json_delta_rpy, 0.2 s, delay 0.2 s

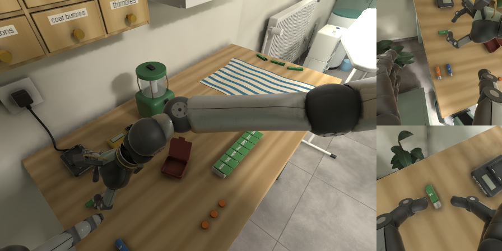R 692 199 39, 43 52 -74, 86 -48 17, 32, tips 0 -26 129, 23 103 129, 0 24 130, -23 103 129. L 558 307 176, 46 -31 -83, -30 -94 19, 126, tips 0 76 145, 23 -74 147, 0 -74 147, -23 -74 147. Camera 348 226 511, 48 -53 -70, -74 -67 0

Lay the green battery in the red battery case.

{"right": {"position": {"x": 0.9, "y": 0.5, "z": -12.0}}, "left": {"position": {"x": 0.0, "y": 0.3, "z": -0.1}}}
